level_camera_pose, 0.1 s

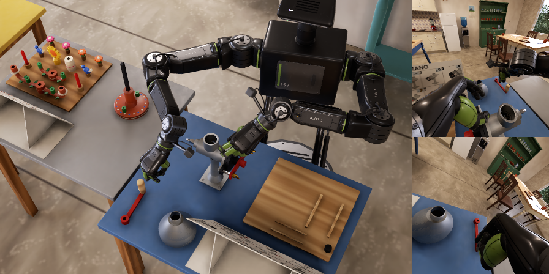R -216 1528 983, 1 100 -1, -79 0 -62, 0, tips 21 44 80, 17 48 125, 6 44 74, -10 40 67, -22 38 60. L 19 1397 1029, -53 80 29, 52 4 85, 34, tips 15 -23 124, 24 -71 125, 6 -71 125, -10 -40 66, -21 -39 60. Base. Camera 2475, -3 80 60, 100 3 0
R446882496501600499421500438000t500500500i500500500m500500500r500500500l500500500 L505849507447580529552504585034t500500500i500500500m500500500r500500500l500500500 B500500500

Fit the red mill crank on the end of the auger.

R435889489500600499412499452000t500500501
